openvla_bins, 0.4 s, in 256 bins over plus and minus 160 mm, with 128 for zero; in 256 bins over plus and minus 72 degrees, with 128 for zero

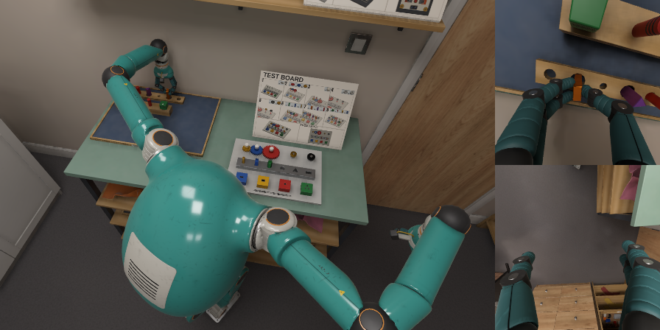R 445 266 844, -6 60 80, 17 -78 60, 126, tips 0 -75 146, 12 74 147, -12 74 147. L -397 -368 1447, -6 59 80, -100 -2 -6, 7, tips 0 12 145, 12 -12 147, -12 -12 147. Base. Camera 1824, 5 -60 -80

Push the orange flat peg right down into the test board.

128 128 128 128 128 128 255 128 128 128 128 128 128 128 128 128 160 125 90 128 132 134 0 128 128 128 128 128 128 128 128 128 128 128 128
